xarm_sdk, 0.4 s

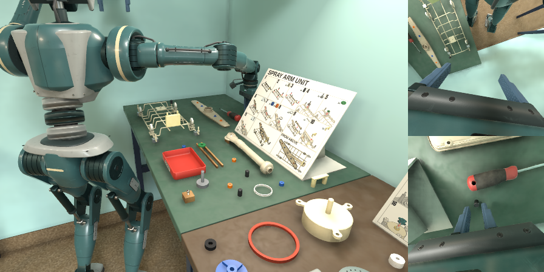R 397 -628 46, 0 0 -100, 84 54 0, 26. L 351 -27 493, 0 2 -100, -1 100 2, 110. Base. Camera -817 -623 466, 89 16 -42, 17 -98 0
right.set_servo_cartesian([397.0, -627.6, 45.5, 180.0, 0.0, 123.0])
right.set_gripper_position(200)
left.set_servo_cartesian([351.0, -26.6, 492.9, 179.0, -0.2, -179.2])
left.set_gripper_position(850)
base.move(0.0, 0.0, 0.0)

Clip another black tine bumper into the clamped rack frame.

right.set_servo_cartesian([397.8, -626.0, 31.6, 180.0, 0.1, 123.0])
left.set_servo_cartesian([351.0, -26.7, 492.9, 179.0, -0.2, -179.2])
